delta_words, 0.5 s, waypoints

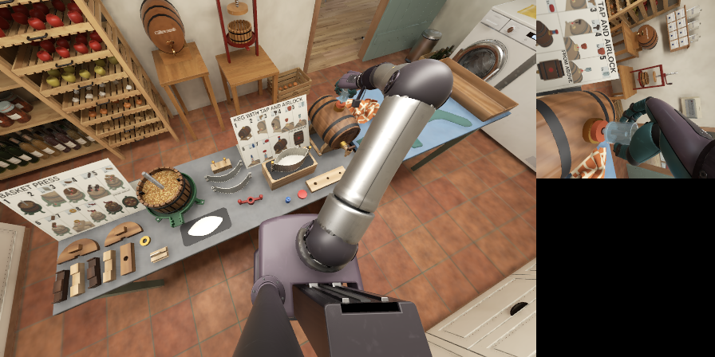R 361 573 732, 33 85 42, -79 0 61, 35, tips 15 20 124, 24 70 125, 6 70 125, -10 42 56, -22 41 51. Base. Camera 911, 0 89 45, 100 0 0

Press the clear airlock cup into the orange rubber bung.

R down 26 tipaway 0 close 15t502529491i498485496m500486495r500500500l500500500 B500500500
